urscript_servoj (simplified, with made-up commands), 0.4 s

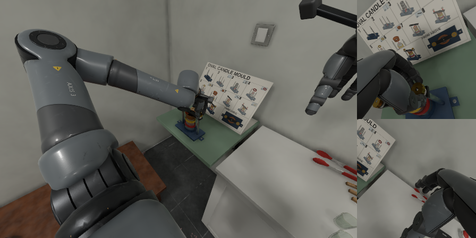R joints 113 42 -62 85 -99 98 -114, 501 69 394, 0 0 -100, 100 0 0, 96, tips 17 -13 122, 29 106 124, 6 107 125, -18 107 121. L joints 10 120 -24 129 67 -43 72, 516 404 149, 0 0 -100, -95 -31 0, 19, tips 17 -28 123, 25 -64 124, 6 -62 124, -13 -41 63. Torso joints 628. Camera 105 67 544, 49 60 -63, 77 -64 0
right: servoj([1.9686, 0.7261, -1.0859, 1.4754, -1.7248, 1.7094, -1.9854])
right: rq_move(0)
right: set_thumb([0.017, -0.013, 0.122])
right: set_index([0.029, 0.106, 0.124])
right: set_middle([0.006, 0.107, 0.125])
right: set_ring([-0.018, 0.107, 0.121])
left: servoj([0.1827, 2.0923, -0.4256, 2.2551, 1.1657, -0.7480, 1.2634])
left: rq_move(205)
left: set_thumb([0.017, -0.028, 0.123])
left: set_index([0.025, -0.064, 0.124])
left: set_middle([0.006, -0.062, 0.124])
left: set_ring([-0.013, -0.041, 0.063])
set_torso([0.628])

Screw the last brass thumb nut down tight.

right: servoj([1.9679, 0.7298, -1.0846, 1.4793, -1.7239, 1.7097, -1.9847])
left: servoj([0.2370, 2.1513, -0.4887, 2.2023, 1.5322, -0.5100, 0.6473])
left: rq_move(249)
left: set_thumb([0.020, -0.055, 0.113])
left: set_index([0.024, -0.047, 0.119])
left: set_middle([0.006, -0.050, 0.119])
left: set_ring([-0.013, -0.041, 0.059])
